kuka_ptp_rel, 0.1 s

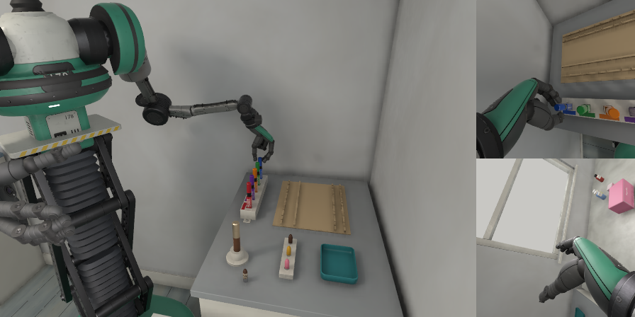R joints 0 0 4 121 36 -40 80, 535 -148 435, 59 79 17, 79 -53 -31, 96, tips 15 -12 123, 21 106 124, 4 106 125, -13 107 122, -28 104 102. L joints -22 21 44 101 20 -78 29, 228 582 114, -12 -24 -96, -44 -86 26, 20, tips 15 -29 124, 24 -64 125, 6 -64 125, -10 -40 63, -21 -39 58. Torso joints 446. Base. Camera 931 -231 610, -65 64 -42, 71 70 -4

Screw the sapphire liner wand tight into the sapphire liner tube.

R: PTP_REL {A1 -0.04, A2 -0.01, A3 0.00, A4 0.06, A5 -0.01, A6 -0.01, A7 0.00}
L: PTP_REL {A1 1.64, A2 -0.79, A3 0.00, A4 -0.24, A5 -3.01, A6 -2.19, A7 4.92}
L: GRIP(11.6)
L: SET_thumb({thumb_x -0.1, thumb_y -1.1, thumb_z -0.3})
L: SET_index({index_x 0.3, index_y 1.3, index_z -0.8})
L: SET_middle({middle_x 0.2, middle_y 1.5, middle_z 0.3})
